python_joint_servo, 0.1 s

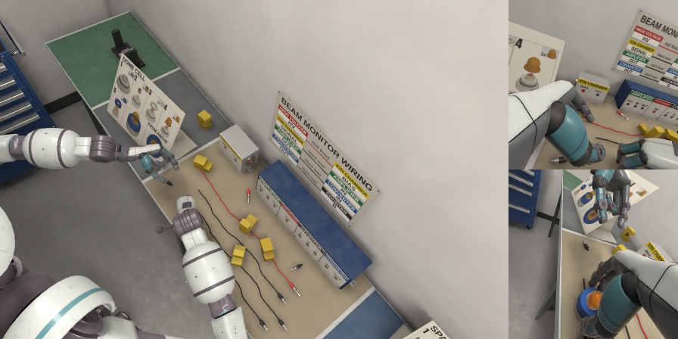R joints 35 49 -46 127 40 -68 20, 508 -114 924, -1 -3 -100, 78 63 -2, 61, tips 21 17 153, 34 99 155, 9 99 155. L joints 50 54 -60 120 48 -34 79, 590 26 1028, -5 -78 -63, -100 7 0, 29, tips 21 -24 153, 22 -92 155, 9 -54 92. Torso joints 560. Camera 116 -538 2293, 46 20 -86, 53 -85 8
right.servo_j([0.604, 0.850, -0.811, 2.214, 0.697, -1.192, 0.352])
right.gripper.move(0.061)
right.move_thumb(0.021, 0.017, 0.153)
right.move_index(0.034, 0.099, 0.155)
right.move_middle(0.009, 0.099, 0.155)
left.servo_j([0.865, 0.935, -1.050, 2.091, 0.831, -0.585, 1.377])
left.gripper.move(0.029)
left.move_thumb(0.021, -0.024, 0.153)
left.move_index(0.022, -0.092, 0.155)
left.move_middle(0.009, -0.054, 0.092)
torso.move(0.560)

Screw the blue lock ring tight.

right.servo_j([0.696, 0.901, -0.866, 2.123, 1.048, -1.061, -0.095])
left.servo_j([0.865, 0.935, -1.051, 2.090, 0.832, -0.585, 1.377])
left.gripper.move(0.030)
left.move_index(0.022, -0.093, 0.155)
left.move_middle(0.009, -0.055, 0.092)
